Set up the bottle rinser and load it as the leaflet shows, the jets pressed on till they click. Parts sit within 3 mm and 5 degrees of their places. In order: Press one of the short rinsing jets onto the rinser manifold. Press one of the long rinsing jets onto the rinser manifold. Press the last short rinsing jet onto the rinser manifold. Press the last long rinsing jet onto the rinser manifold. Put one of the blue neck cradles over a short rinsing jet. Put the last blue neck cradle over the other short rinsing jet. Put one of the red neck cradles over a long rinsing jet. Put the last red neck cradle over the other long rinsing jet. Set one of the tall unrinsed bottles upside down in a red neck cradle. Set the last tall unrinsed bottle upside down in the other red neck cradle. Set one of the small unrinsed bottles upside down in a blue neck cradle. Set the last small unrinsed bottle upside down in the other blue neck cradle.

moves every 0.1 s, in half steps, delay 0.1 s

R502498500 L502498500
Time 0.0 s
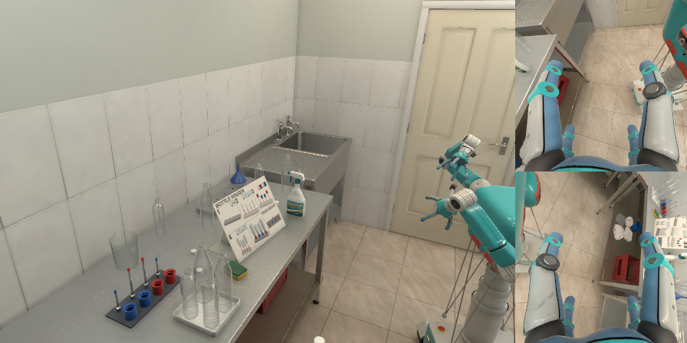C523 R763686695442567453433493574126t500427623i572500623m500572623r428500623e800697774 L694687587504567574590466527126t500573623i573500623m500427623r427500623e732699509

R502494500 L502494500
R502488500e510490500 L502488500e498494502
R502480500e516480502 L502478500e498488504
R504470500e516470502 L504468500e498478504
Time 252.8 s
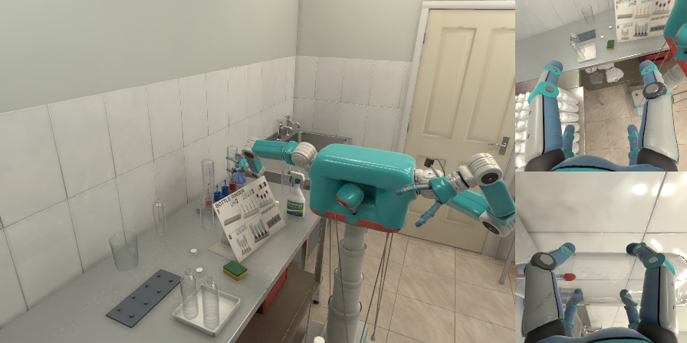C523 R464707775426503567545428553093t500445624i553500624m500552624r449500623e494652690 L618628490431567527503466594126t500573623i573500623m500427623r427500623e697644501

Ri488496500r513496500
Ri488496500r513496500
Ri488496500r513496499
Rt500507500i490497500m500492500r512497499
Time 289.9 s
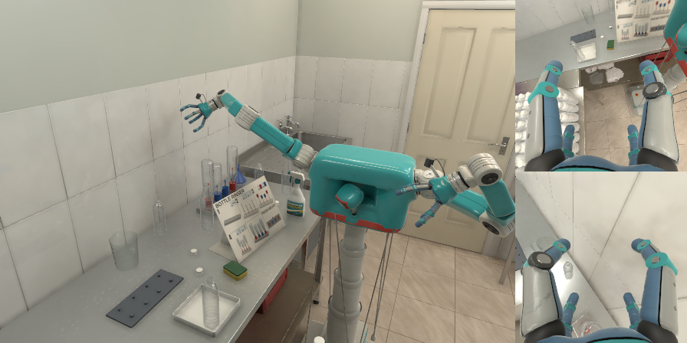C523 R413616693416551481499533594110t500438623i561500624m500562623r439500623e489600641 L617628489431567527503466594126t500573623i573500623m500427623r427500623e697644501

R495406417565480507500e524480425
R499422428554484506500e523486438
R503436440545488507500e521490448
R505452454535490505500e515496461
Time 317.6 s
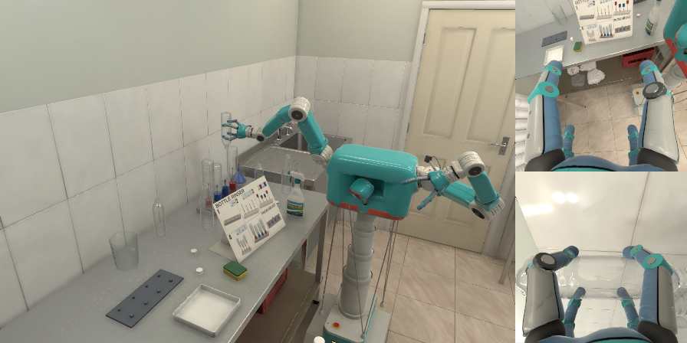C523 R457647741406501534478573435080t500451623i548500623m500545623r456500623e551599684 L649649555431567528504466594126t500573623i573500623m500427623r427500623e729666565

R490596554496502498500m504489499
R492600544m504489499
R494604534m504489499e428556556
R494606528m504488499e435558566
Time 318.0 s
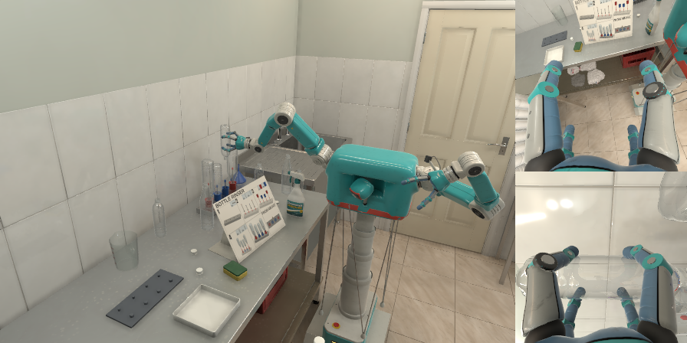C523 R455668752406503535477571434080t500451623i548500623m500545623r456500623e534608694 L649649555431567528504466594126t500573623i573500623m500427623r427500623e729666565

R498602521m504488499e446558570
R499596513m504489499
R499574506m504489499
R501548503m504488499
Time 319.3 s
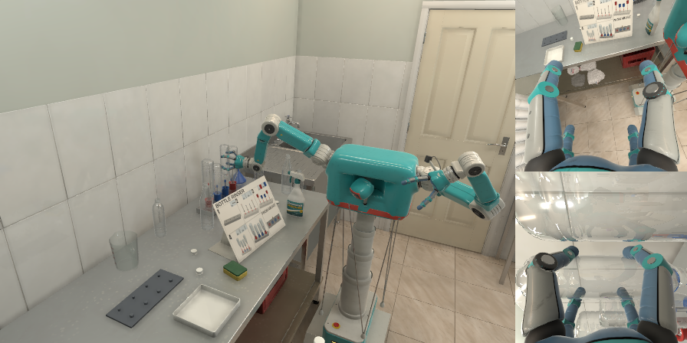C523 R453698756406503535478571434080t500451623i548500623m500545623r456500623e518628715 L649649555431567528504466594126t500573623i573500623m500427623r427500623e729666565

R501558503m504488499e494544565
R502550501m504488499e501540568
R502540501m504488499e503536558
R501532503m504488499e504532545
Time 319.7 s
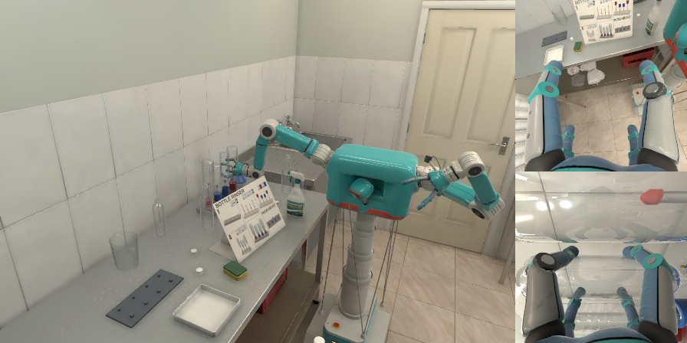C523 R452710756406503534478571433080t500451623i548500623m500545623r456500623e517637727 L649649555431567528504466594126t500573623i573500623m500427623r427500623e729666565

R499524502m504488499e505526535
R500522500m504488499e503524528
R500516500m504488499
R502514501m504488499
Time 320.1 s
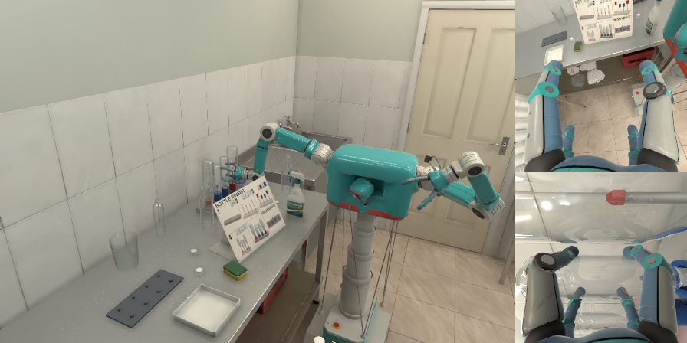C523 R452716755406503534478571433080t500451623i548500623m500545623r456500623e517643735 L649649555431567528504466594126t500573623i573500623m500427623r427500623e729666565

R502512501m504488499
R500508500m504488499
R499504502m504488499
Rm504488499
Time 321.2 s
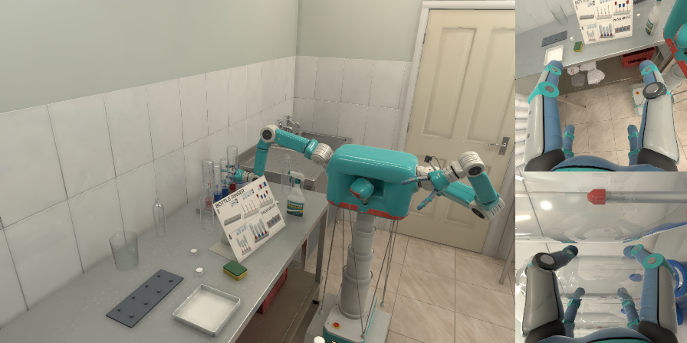C523 R452720755406503534479571433085t500448623i550500623m500547623r453500623e518646737 L649649555431567528504466594126t500573623i573500623m500427623r427500623e729666565

Rt500495500i505500500m500507500r493500500
Rt500487499i513500499m500516499r483500499
Rt500491500i511500500r487500500
Rt500496500i506500500m500508500
Rm500502500r498500500
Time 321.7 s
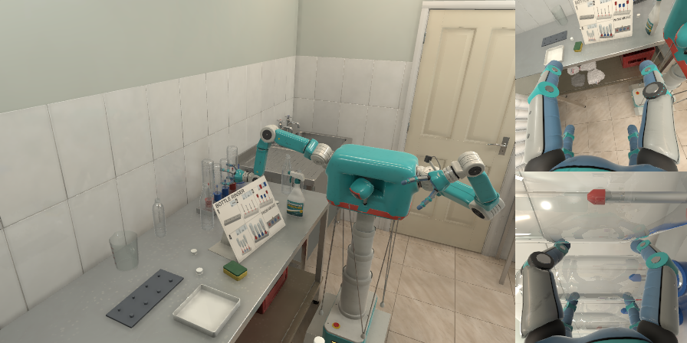C523 R452720755406503534479571433110t500438623i561500623m500561623r439500623e518646737 L649649555431567528504466594126t500573623i573500623m500427623r427500623e729666565

hold
Rm500499500
hold
hold
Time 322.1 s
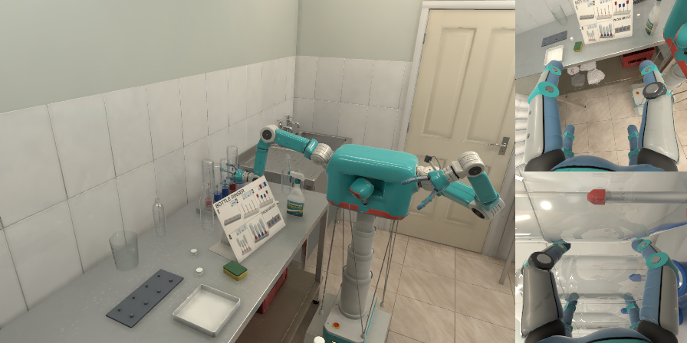C523 R452720755406503534479571433110t500439623i562500623m500562623r439500623e518646737 L649649555431567528504466594126t500573623i573500623m500427623r427500623e729666565

R507498499
R525498493
R545498487
R569498477
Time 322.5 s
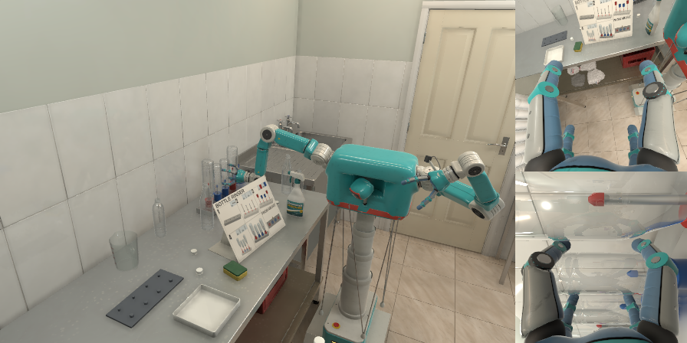C523 R455720754406503534479571433109t500439623i562500623m500561623r439500623e518646737 L649649555431567528504466594126t500573623i573500623m500427623r427500623e729666565

R579488473
R571458476
R554428482499500502500
R533408490
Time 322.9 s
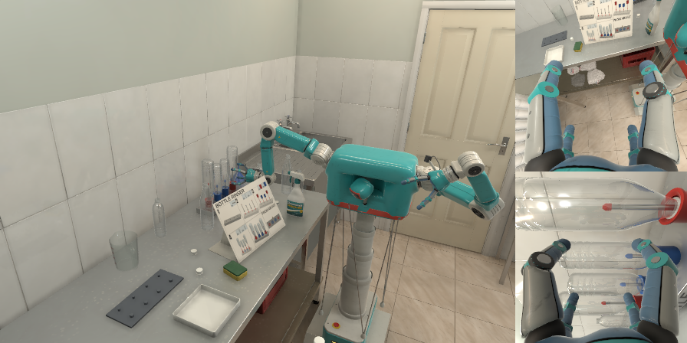C523 R471714749406504534479571433109t500439623i562500623m500561623r439500623e517641733 L649649555431567528504466594126t500573623i573500623m500427623r427500623e729666565

R518400495
R510400498500502500500
R508406501e545416441
R506422502
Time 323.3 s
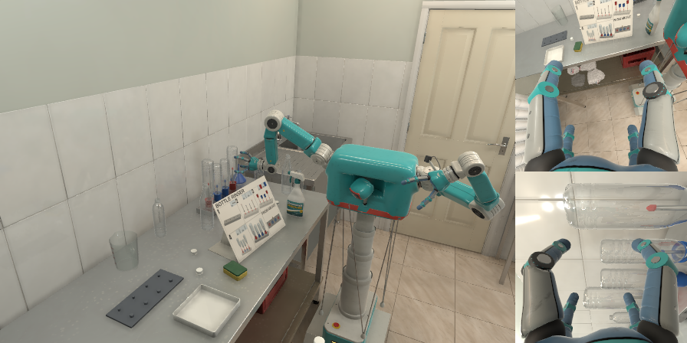C523 R474694748406503535478571433109t500439623i562500623m500561623r439500623e522622717 L649649555431567528504466594126t500573623i573500623m500427623r427500623e729666565

R501446503
R499474502
hold
hold
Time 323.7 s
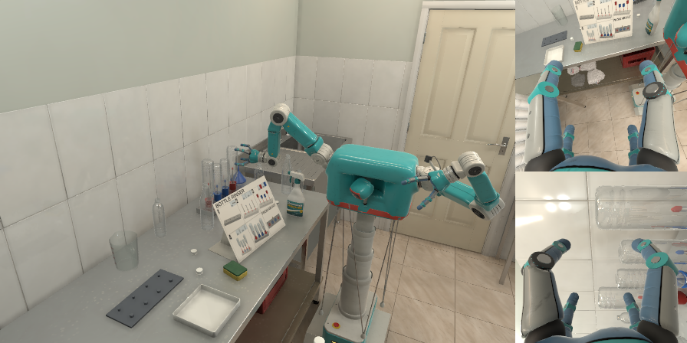C523 R475684748406503535477571433109t500439623i562500623m500561623r439500623e529612710 L649649555431567528504466594126t500573623i573500623m500427623r427500623e729666565

hold
hold
hold
hold
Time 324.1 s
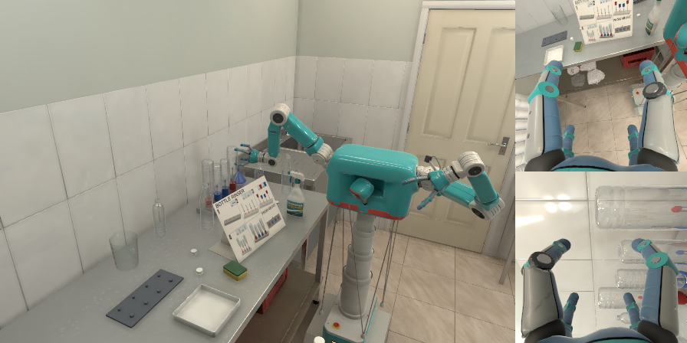C523 R475685748406503535477571433109t500439623i562500623m500561623r439500623e529612710 L649649555431567528504466594126t500573623i573500623m500427623r427500623e729666565

hold
hold
hold
hold
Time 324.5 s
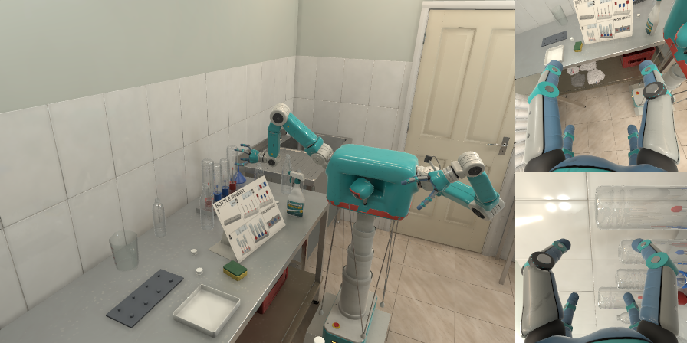C523 R475685748406503535477571433109t500439623i562500623m500561623r439500623e529612710 L649649555431567528504466594126t500573623i573500623m500427623r427500623e729666565

done
